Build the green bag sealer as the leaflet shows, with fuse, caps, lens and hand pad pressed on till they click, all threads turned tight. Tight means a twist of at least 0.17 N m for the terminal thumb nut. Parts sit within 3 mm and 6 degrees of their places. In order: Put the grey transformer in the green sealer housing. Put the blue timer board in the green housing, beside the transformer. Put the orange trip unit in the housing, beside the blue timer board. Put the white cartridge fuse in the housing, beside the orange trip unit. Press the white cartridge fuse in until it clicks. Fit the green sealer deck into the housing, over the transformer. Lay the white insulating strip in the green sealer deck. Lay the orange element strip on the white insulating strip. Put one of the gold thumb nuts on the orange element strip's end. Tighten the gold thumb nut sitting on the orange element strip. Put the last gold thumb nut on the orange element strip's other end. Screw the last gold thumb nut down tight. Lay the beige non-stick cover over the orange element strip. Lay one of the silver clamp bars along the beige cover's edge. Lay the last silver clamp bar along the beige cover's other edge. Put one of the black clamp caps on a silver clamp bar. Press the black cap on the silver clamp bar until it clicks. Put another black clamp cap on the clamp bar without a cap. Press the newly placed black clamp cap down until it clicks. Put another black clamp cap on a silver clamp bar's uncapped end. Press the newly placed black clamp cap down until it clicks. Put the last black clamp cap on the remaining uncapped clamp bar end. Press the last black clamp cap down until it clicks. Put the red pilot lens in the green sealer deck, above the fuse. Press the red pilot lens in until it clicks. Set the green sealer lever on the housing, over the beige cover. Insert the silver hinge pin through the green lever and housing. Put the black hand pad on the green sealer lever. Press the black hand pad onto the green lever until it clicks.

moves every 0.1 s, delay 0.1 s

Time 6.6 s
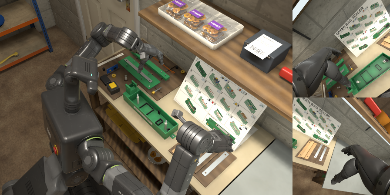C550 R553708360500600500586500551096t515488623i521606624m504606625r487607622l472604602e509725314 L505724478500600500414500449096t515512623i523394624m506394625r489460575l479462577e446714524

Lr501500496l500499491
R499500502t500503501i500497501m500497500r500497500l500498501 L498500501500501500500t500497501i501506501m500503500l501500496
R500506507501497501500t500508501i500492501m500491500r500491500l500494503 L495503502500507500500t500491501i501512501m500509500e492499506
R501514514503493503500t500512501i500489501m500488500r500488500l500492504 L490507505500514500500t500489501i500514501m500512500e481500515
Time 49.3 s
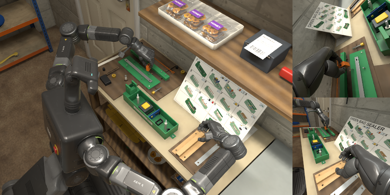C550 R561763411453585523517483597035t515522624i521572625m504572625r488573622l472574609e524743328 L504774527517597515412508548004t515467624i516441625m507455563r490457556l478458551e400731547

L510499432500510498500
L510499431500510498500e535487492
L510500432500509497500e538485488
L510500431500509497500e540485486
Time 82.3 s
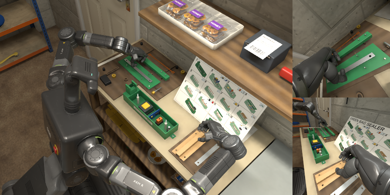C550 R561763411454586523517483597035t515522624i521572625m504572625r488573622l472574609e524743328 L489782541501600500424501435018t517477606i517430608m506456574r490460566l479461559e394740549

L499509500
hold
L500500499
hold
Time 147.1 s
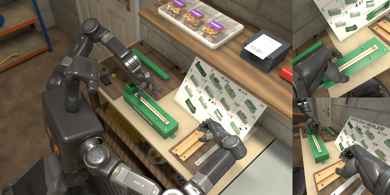C550 R561763411454585523517483597035t515522624i521572625m504572625r488573622l472574609e524743328 L498768474487593466421470447066t515496624i524417625m506411625r490460566l478461560e433716534

L462479548506516497500t500488500i500505500m500512500e440512524
L460485550506516497500t500490500i500505500m500507500e438516519
L460493551506516497500t500498500m500502500r500500499l501500499
L460500551507517497500m500502500r500501500l501500500
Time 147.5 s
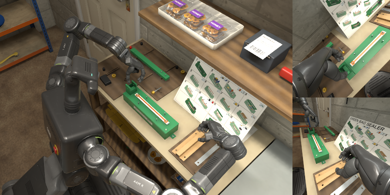C550 R561763411453585523517483597035t515522624i521572625m504572625r488573622l472574609e524743328 L483761494486596477409478464042t515482624i524426625m506424625r490460566l478461560e408720544

L460511550507517497500m500501500
L461520548506517497500t500496500i500502500m500503500r500500499l500500499
L463528545506517496500t500497500i499500500r500499500l500499500
L465533543506517496500t500497500i500501500l500499500
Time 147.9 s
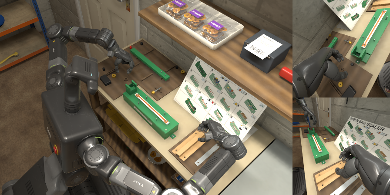C550 R561763411454585523517483597035t515522624i521572625m504572625r488573622l472574609e524743328 L468767514487598488402485484039t515481624i524428625m506426625r490460565l479461559e383733546

L467535540506515497500t500493499i500503499m500504499r500500498l500500499
L471533536506514497500t500499500i500499500m500501500r500500501l500501500
L478529527505511498500r500500501
L485525518503507499500
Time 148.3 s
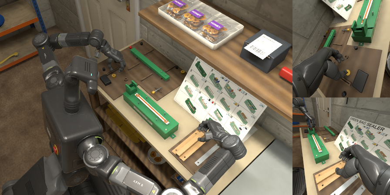C550 R561763411454586523517483597035t515522624i521572625m504572625r488573622l472574609e524743328 L455781530491600498400491503033t515477624i523429625m506428625r490460565l479461559e362744541

L492519508502504499500m500499500
L497514503
L499508499500500500500
L500503499
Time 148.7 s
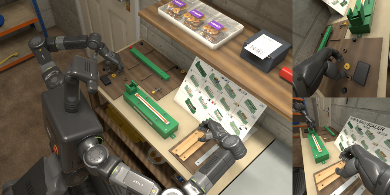C550 R561763411454586523517483597035t515522624i521572625m504572625r488573622l472574609e524743328 L453788534492600501401492508036t515479624i523427625m506427625r490460566l479461559e356746538

hold
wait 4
L500499499
hold
hold
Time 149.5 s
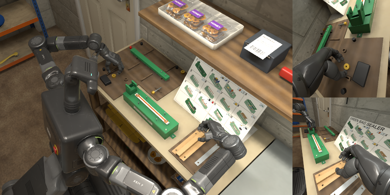C550 R561763411454586523517483597035t515522624i521572625m504572625r488573622l472574609e524743328 L453789533491600501401491508036t515479624i523427625m506427625r490460566l479461559e356746538

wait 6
L499507499
L498514499
L498517498
L499513499
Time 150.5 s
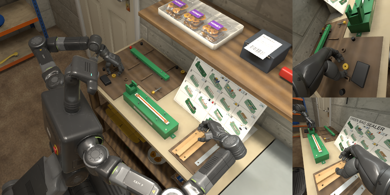C550 R561763411454586523517483597035t515522624i521572625m504572625r488573622l472574609e524743328 L453792533491600500401491508036t515479624i523427625m506427625r490460566l479461559e356746538

L499508499
hold
hold
Lt500495500i501503500m500504500
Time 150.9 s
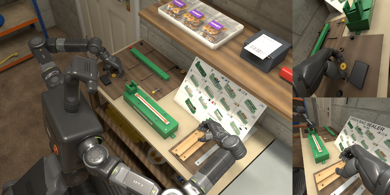C550 R561763411454586523517483597035t515522624i521572625m504572625r488573622l472574609e524743328 L453795533492600501401492508036t515479624i523428625m506427625r490460566l479461559e355746538

hold
L498503500t500495500i500503500m500504500
Lt500495500i500504500m500504500
Lt500496500m500504500
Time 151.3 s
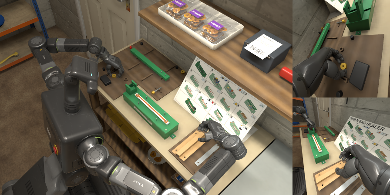C550 R561763411453585523517483597035t515522624i521572625m504572625r488573622l472574609e524743328 L453795533492600500401492507029t515475624i524429625m506431625r490460566l479461559e355747538

Lt500496500m500504500
Lt500496500i500504500m500504500
Lt500496500m500504500
Lt500501500i500504500m500505500
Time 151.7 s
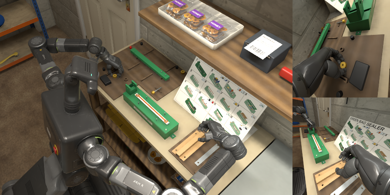C550 R561763411454585523517483597035t515522624i521572625m504572625r488573622l472574609e524743328 L453795533493600500401493507022t515470625i524430625m506436625r490460566l479461559e355747538

Lt500501500i500505500m500499500
hold
Li500506500
Li500507500
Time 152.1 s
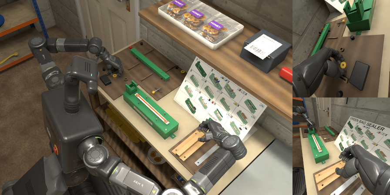C550 R561763411454585523517483597035t515522624i521572625m504572625r488573622l472574609e524743328 L454795533493600501401493507022t515471625i524431626m506437625r490460566l479461559e355747538

hold
Li500509499
Li500510499
Li500509499
Lt500496499i499505499m500502500
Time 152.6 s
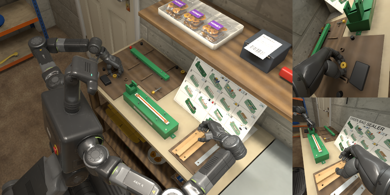C550 R561763411454585523517483597035t515522624i521572625m504572625r488573622l472574609e524743328 L454795533493600501401493507021t515471625i524434626m506436625r490460566l479461559e355747538

Lt501489497i498506497m500504498r500500498l500499499
Lt502484496i498509497m500506498r500500497l501500497
Lt502485496i498510497m500505498l501499497
Lt502487496r500500497
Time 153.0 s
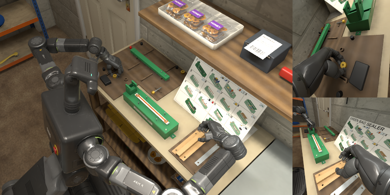C550 R561763411454585523517483597035t515522624i521572625m504572625r488573622l472574609e524743328 L453795533493600501401493508016t515468624i524435626m506438624r490460565l479461558e355747538

Lm499505498r500500497l501499498
Ll500500498
Lr500500497l500500498
L497502501
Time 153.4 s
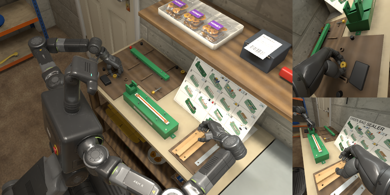C550 R561763411454585523517483597035t515522624i521572625m504572625r488573622l472574609e524743328 L453795533493600500401493508015t515467624i524435626m506438624r490460561l479460555e355747538

L497495500r500499497l500499498
L499485498
L506471490500496500500i498512496r500499498l500499498
L513461481500491500500t502492498i499510497m500502499r500499498
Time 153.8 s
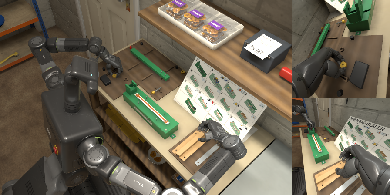C550 R561763411454586523517483597035t515522624i521572625m504572625r488573622l472574609e524743328 L453793533491600500401491508015t515467624i524435626m506439624r490459558l479459553e355746538

L519453473501487500500l500499499
L523450468500486500500t502491498r499499499l500499499e540479517
Re500497500 L527451463500485500500t502489497m500503499r499499499e549470516
L529458459500484500500t503487496i498510497e557463513
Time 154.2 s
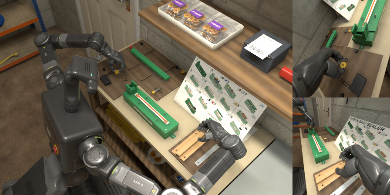C550 R561763411454586523517483597035t515522624i521572625m504572625r488573622l472574609e524743328 L460775523492600499401491492016t514469624i525436626m506439624r490458556l478458551e366742543

L531473455500483501500t503486496e563462509
L534485452500484500500m500503499
L535499450499485500500t503487496
L536506449499485499500
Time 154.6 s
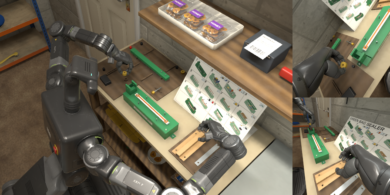C550 R561763411454585523517483597035t515522624i521572625m504572625r488573622l472574609e524742328 L473763506491600498405491471015t514468624i525436626m506439624r490457556l478458551e391727546

L533510453499486499500
L527511460500488500500e562482480
L517516473500492500500e542490484
L509521484500495499500
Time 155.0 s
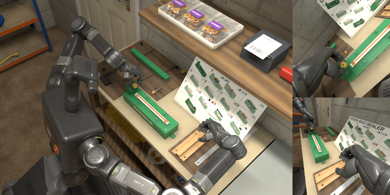C550 R561763411453585523517483597035t515522624i521572625m504572625r488573622l472574609e523742328 L486767487492600496412491453015t514468624i525436626m506439624r490457556l478458551e419718540

L503521494
L500516499
L499509500
L499504500
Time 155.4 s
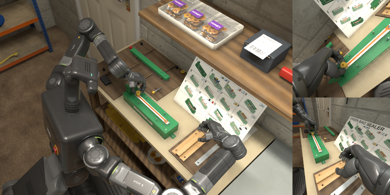C550 R561763411454586523517483597035t515522624i521572625m504572625r488573622l472574609e523742328 L489775483493600496414492449015t514468624i525436626m506439624r490457556l478458551e427719538

hold
hold
hold
hold
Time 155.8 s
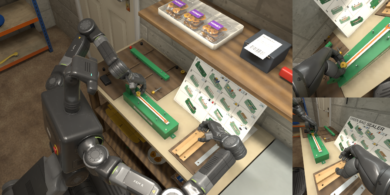C550 R561763411454585523517483597035t515522624i521572625m504572625r488573622l472574609e523742328 L489776483493600496414492449015t514468624i525436626m506439624r490457556l478458551e427719538

hold
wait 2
L498500501
L496499502t504487496i497511497
L496499503
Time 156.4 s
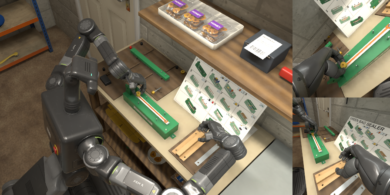C550 R561763411454585523517483597035t515522624i521572625m504572625r488573622l472574609e523742328 L489776483493600496414492449015t514468624i525436626m506439624r490457556l478458551e427719538

hold
L498500502
L499501501
L499501501
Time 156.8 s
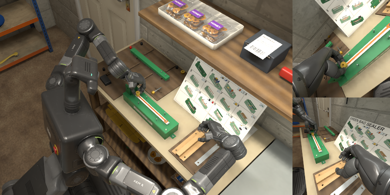C550 R561763411454585523517483597035t515522624i521572625m504572625r488573622l472574609e523742328 L488776483493600496414492450015t515468624i523435626m506439624r490457556l478458551e426719539

L499501501
hold
L499500500
L499501500
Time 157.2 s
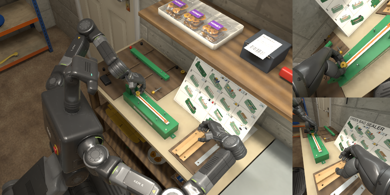C550 R561763411454585523517483597035t515522624i521572625m504572625r488573622l472574609e523742328 L488777484493600496414491449015t515468624i523435626m506439624r490457556l478458551e426720539

L498502500
L498502500
hold
Lt502487496i499512496
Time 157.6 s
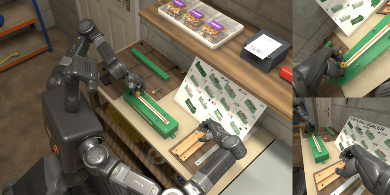C550 R561763411454585523517483597035t515522624i521572625m504572625r488573622l472574609e523742328 L488777484493600496414492449015t515468624i523436626m506439624r490457556l478458551e426720539

hold
L499501500499500500500
hold
hold
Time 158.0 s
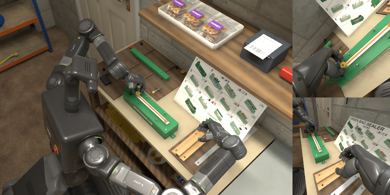C550 R561763411454585523517483597035t515522624i521572625m504572625r488573622l472574609e523742328 L489777484493600495414492449015t515468624i524436626m506440624r490457556l478458551e426721539

L498499500
hold
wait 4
L498499499502512497500t502486496
L498499499503525495500
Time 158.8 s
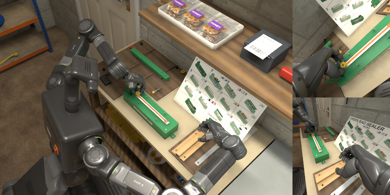C550 R561763411454585523517483597035t515522624i521572625m504572625r488573622l472574609e523742328 L488777484493600495414492449015t515468624i524436626m506440624r490457556l478458551e425721539

L499500499502538496500
L499500500500546498500e466519514
L499500500500549499500
L499500500500549499500
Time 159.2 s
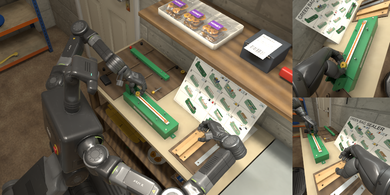C550 R561763411454586523517483597035t515522624i521572625m504572625r488573622l472574609e523742328 L489777484497600500400497502015t514468624i524436626m506439624r490457556l478458551e415726544

L499500499499548500500
L500500499499548500500
L499500499499548500500e514530501
L499500499500552500500t505486496i498512496m501504498
